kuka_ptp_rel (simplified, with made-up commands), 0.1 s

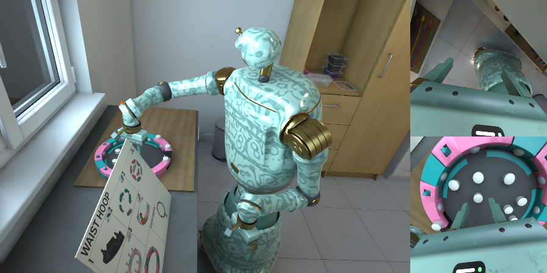R joints 75 42 -65 98 113 -121 48, 524 -226 850, 0 0 -100, 69 -72 0, 44. L joints -16 -1 -1 136 51 -138 52, 254 237 690, 0 0 -100, 0 -100 0, 110. Torso joints 250. Base. Camera 697 665 1533, -42 -73 -54, -89 45 8

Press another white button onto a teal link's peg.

R: PTP_REL {A1 -0.22, A2 -0.08, A3 -0.01, A4 -0.05, A5 -0.32, A6 0.20, A7 -0.13}
